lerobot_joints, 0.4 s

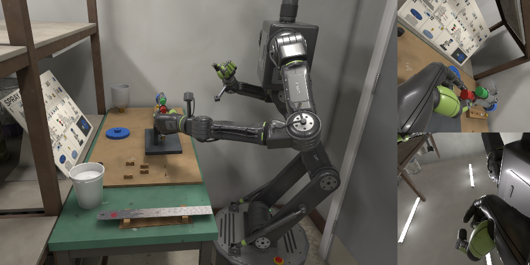R joints -24 13 -10 130 -45 57 -35, 289 -51 306, 64 30 70, -51 85 10, 5, tips 18 33 106, 18 62 108, 7 44 74, -10 40 66, -21 39 59. L joints -13 55 -4 108 133 -21 17, 454 253 176, 28 -96 0, -93 -27 24, 6, tips 15 -33 124, 15 -63 125, 7 -45 62, -10 -43 56, -22 -42 50. Torso joints 454. Base. Camera 242 1243 534, 7 -91 -40, -99 -10 4
{"right_j1.pos": -24.3, "right_j2.pos": 12.7, "right_j3.pos": -10.1, "right_j4.pos": 129.7, "right_j5.pos": -45.0, "right_j6.pos": 57.3, "right_j7.pos": -35.4, "right_grip.pos": 5, "right_thumb_x.pos": 17.5, "right_thumb_y.pos": 32.9, "right_thumb_z.pos": 106.2, "right_index_x.pos": 18.1, "right_index_y.pos": 61.6, "right_index_z.pos": 108.2, "right_middle_x.pos": 6.5, "right_middle_y.pos": 44.0, "right_middle_z.pos": 74.3, "right_ring_x.pos": -9.9, "right_ring_y.pos": 40.0, "right_ring_z.pos": 65.8, "right_little_x.pos": -21.0, "right_little_y.pos": 38.9, "right_little_z.pos": 59.4, "left_j1.pos": -13.4, "left_j2.pos": 55.1, "left_j3.pos": -3.9, "left_j4.pos": 107.8, "left_j5.pos": 133.5, "left_j6.pos": -20.9, "left_j7.pos": 16.8, "left_grip.pos": 6, "left_thumb_x.pos": 14.6, "left_thumb_y.pos": -33.0, "left_thumb_z.pos": 124.2, "left_index_x.pos": 15.2, "left_index_y.pos": -62.6, "left_index_z.pos": 125.4, "left_middle_x.pos": 6.9, "left_middle_y.pos": -45.3, "left_middle_z.pos": 62.3, "left_ring_x.pos": -10.0, "left_ring_y.pos": -43.2, "left_ring_z.pos": 56.1, "left_little_x.pos": -21.9, "left_little_y.pos": -41.8, "left_little_z.pos": 50.5, "t1.pos": 454.4, "forward.pos": 0.0, "left.pos": 0.0, "turn_left.pos": 0.0}

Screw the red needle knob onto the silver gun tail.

{"right_j1.pos": -24.3, "right_j2.pos": 12.8, "right_j3.pos": -10.1, "right_j4.pos": 129.7, "right_j5.pos": -45.0, "right_j6.pos": 57.3, "right_j7.pos": -35.4, "right_grip.pos": 5, "right_thumb_x.pos": 18.0, "right_thumb_y.pos": 32.7, "right_thumb_z.pos": 106.3, "right_index_x.pos": 18.0, "right_index_y.pos": 62.0, "right_index_z.pos": 108.2, "right_middle_x.pos": 6.5, "right_middle_y.pos": 44.1, "right_middle_z.pos": 74.5, "right_ring_x.pos": -9.9, "right_ring_y.pos": 39.9, "right_ring_z.pos": 65.9, "right_little_x.pos": -20.7, "right_little_y.pos": 38.9, "right_little_z.pos": 59.5, "left_j1.pos": -12.7, "left_j2.pos": 55.2, "left_j3.pos": -4.9, "left_j4.pos": 108.0, "left_j5.pos": 133.1, "left_j6.pos": -20.2, "left_j7.pos": 17.2, "left_grip.pos": 0, "left_thumb_x.pos": 16.4, "left_thumb_y.pos": -55.6, "left_thumb_z.pos": 115.4, "left_index_x.pos": 18.9, "left_index_y.pos": -39.5, "left_index_z.pos": 116.5, "left_middle_x.pos": 6.8, "left_middle_y.pos": -44.5, "left_middle_z.pos": 62.9, "left_ring_x.pos": -10.1, "left_ring_y.pos": -43.5, "left_ring_z.pos": 56.0, "left_little_x.pos": -21.5, "left_little_y.pos": -41.9, "left_little_z.pos": 50.4, "t1.pos": 454.4, "forward.pos": 0.0, "left.pos": 0.0, "turn_left.pos": 0.0}
